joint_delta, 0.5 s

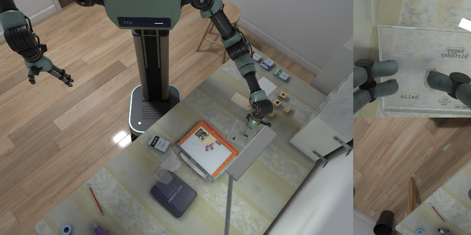R joints -12 138 121 -51 57 114, 411 -362 405, 0 0 -100, 0 100 0, 126, tips 0 -75 146, 12 74 147, -12 74 147. L joints 10 39 66 -141 81 -43, 438 538 24, 0 0 -100, 88 -48 0, 28, tips 0 24 130, 12 -22 131, -12 -21 131. Torso joints 779. Camera 1002 113 1242, -46 3 -89, 0 100 3

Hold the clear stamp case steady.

R499501499501499499500 L505524413531447434501i500500500m500500500
